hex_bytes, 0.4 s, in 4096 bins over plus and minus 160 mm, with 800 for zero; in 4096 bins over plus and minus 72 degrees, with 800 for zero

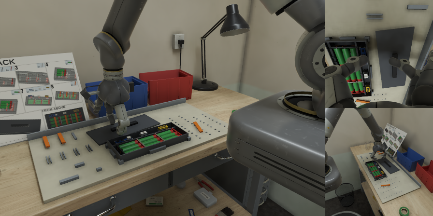R -154 374 722, -4 100 6, -50 -7 87, 52, tips 0 -40 164, 30 124 157, 0 35 164, -30 124 157. Base. Camera 436, 0 39 92, 100 -1 0

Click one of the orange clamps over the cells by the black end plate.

BB89887477EA7C0B77CEA8008107F78008008008007AF7F3800800800800800800
